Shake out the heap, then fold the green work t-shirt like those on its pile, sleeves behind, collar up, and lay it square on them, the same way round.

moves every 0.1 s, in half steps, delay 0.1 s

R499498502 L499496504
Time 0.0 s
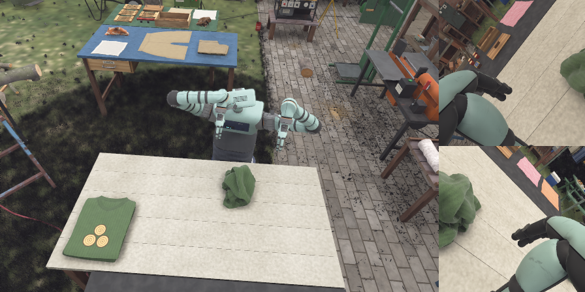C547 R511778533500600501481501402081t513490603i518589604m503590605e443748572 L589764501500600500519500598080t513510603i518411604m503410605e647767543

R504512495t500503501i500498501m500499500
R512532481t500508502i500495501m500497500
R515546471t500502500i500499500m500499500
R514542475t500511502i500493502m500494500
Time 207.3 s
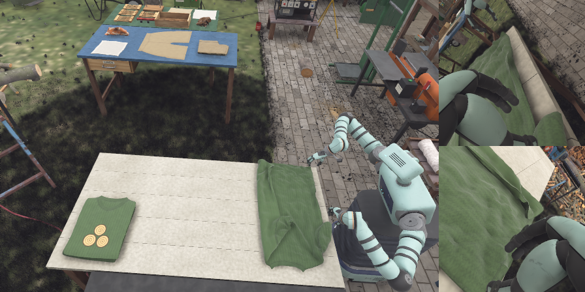C547 R658824515498600500400498504040t513513604i518565605m504565605e716786582 L661821421500600501515501401041t513488604i518434605m503434605e702801341

R504506500 L503506503498514499500
R504504500501500498500 L504504501498510499500
L504500501
hold
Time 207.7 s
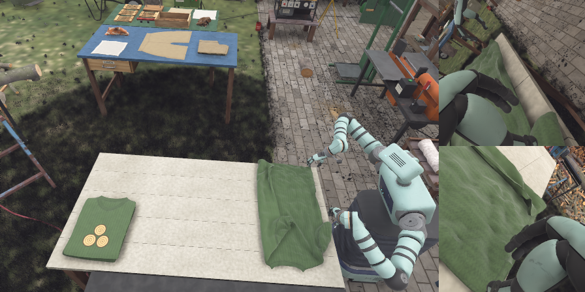C547 R658826515499600500400499505040t513513604i518565605m504565605e715786582 L662823422500600500504500400041t513488604i518434605m503434605e700803343

hold
R502504501 L502506501
R502514501 L502516501
R502522501 L500524500
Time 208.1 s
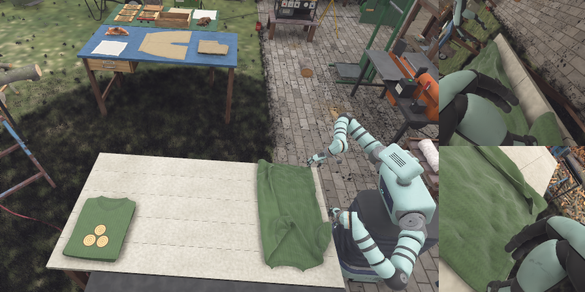C547 R659827515500600500400500505040t513513604i518565605m504565605e715786582 L662825422500600500504500400041t513488604i518434605m503434605e700804343

R502526501498500499500 L499530502
R502528501 L499534502
R502530501 L500536500
R502530501 L500534500501500503500
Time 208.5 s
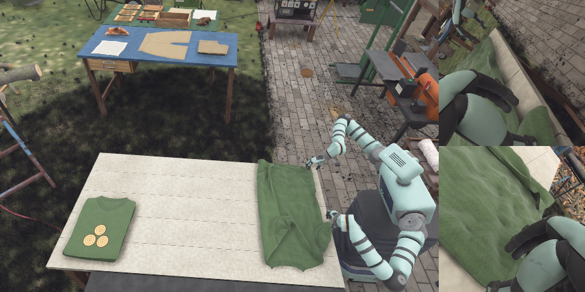C547 R659834515500600500400500505040t513513604i518565605m504565605e715789582 L661832422500600500504500400041t513488604i518434605m503434605e700808343

R502528501 L501532503
R502522501 L501526503
R502516501 L500518500
R502506501
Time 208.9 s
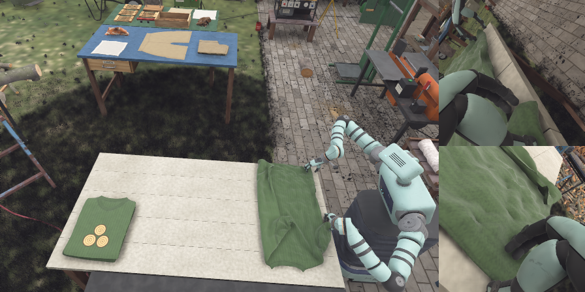C547 R658840515500600499400500505040t513513604i518565605m504565605e714793582 L661839423500600500504500400041t513488604i518434605m503434605e701812342

R502500501 L502500501
hold
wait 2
R502498501 L503498499
R502500501 L503500499
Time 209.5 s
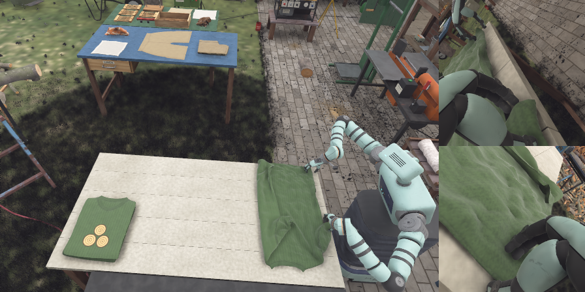C547 R658841515500600500400500505040t513513604i518565605m504565605e714793582 L661840423500600500504500400041t513488604i518434605m503434605e702813342

L502502501
R503498499 L502502501
R503500499
L503500499
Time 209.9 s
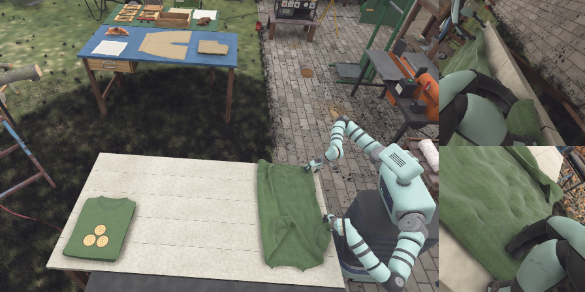C547 R658841515500600500400500505040t513513604i518565605m504565605e714793583 L661841423499600500504500400041t513488604i518434605m503434605e702813342

hold
R502498501t500502500i500498500m500498500 L502500501t500498500i500502500m500502500
R502500501t500505500i500496500 Lt500494500i500503500
Rt500502500i500498500 Lt500498500i500502500
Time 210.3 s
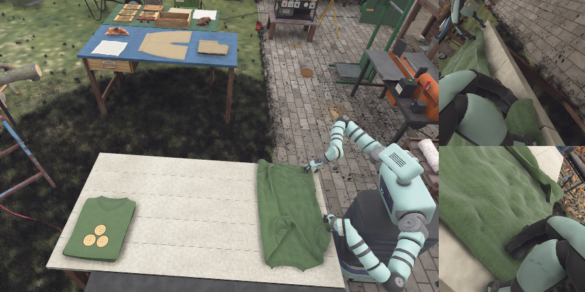C547 R658842515500600500400500505039t513514604i518565606m504565605e714794583 L661842423499600500504500400040t513488604i518435605m503434605e702813342

Rt500506499i500496499m500497499 L503500499t501493500i500504500m500502500
R503500499t500502500i500498500m500497500 Lt500498500i500502500m500503500
Rt500504500i500496500m500498500 L502500501t500497500m500501500
Rt500500501i500499500m500499500 Lt501486497i499508498m500505499
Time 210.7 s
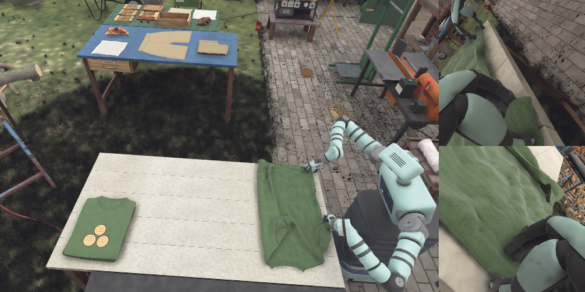C547 R659842515500600500400500505031t513518604i518562605m504562605e714794583 L661842423499600500504500400033t512484604i518438605m504437605e702813342

Rt500504500i500497500m500498500 Lt503472491i499517495m500509497
Rt501514497i500490498m500494499 Lt504465486i499522493m500512496
R502500501t500503500i500498500m500499500 L500500500t503478492i500515496m500509498
Rt500507499i500495499m500497500 Lt501494498i500506499m500504500
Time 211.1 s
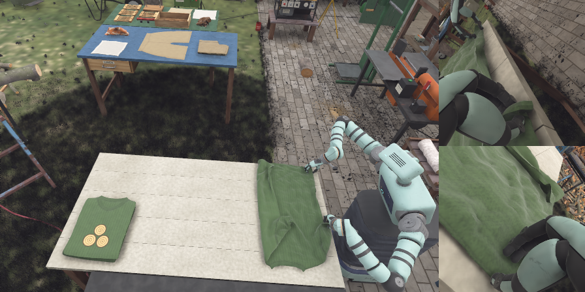C547 R658842515500600500400500505025t513522604i518559605m504560605e714794583 L661842423500600500504500400003t514464599i517451602m504445603e702814342

Rt500506499i500495499m500497500 L502498501t500500501i500504500m500501502
Rt500505499i500496500m500498500 L502500501t500502501i500503500
Rt500501500i500498500 L502502501t499504502i500501500m500500501
R503500499m500499500 L502502501t499504503i500500501m500500501
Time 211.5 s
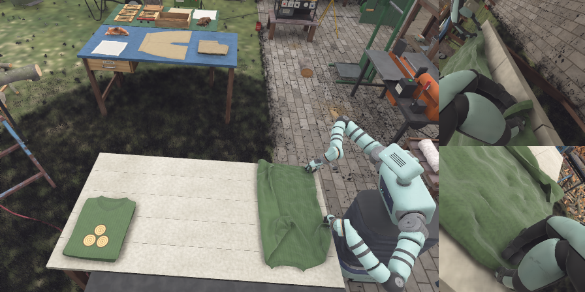C547 R658842515500600500400500505012t513530603i518553604m504556604e714794583 L661843423499600500504500400002t514464601i517451603m503449604e702814342

Rt500498501 Lt499505502i500499501m500499501
Rt500498500 Lt500505502i500498501
Rt500497501i500501501 Lt500507502i500497501m500498501
Rt500496501i500502501m500500501 Lt500510502i500494501m500496501
Rt500495501i500503501m500501501 Lt499512502i500493501m500494501
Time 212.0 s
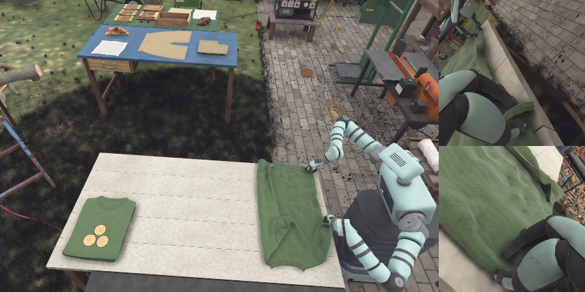C547 R659842515500600500400500505015t513527604i518553605m504556604e714794582 L661843423499600500504500400004t513466602i517450604m503449604e702814342

Rt500495501 Lt500512502i500493501
Ri500504500 L501502498t500512502i501494501m500495501
Rt499499500i500501500m500499500 Lt500506502i500497501m500499501
Rt499500500m500498501 Lt500498501i500503500m500502500
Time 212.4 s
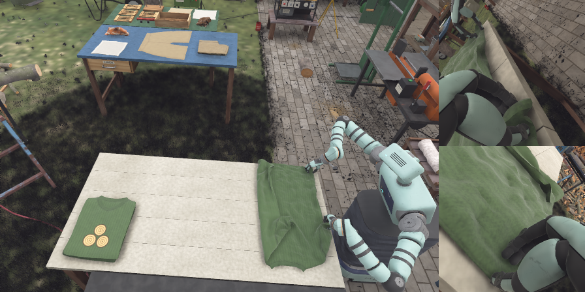C547 R659842515500600500400500505020t513523605i517555605m504556605e714794582 L661842423499600500504500400019t513474603i518444605m503443605e702814342

Rt500504499i500499500m500499500 Lt501491498i500508498m500505498
Rt500509498i500496499m500498499 Lt502485496i500511497m500506498
R500500500t501516496i500492498m500496499 Lt502484495i500510497m500506498
R502498501t502523491i500486495m500493497 L502500501t502483493i499511496m500506498
